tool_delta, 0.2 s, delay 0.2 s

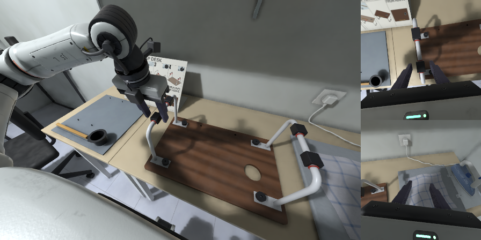R 583 224 117, 44 76 48, 73 0 -68, 60. L -85 287 313, 9 96 26, 94 0 -35, 60. Base. Head 22 45. Camera 502, 0 70 71, 100 0 0

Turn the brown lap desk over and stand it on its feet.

R491475515526505485500 L519493461494507506500 B500500500 E500500
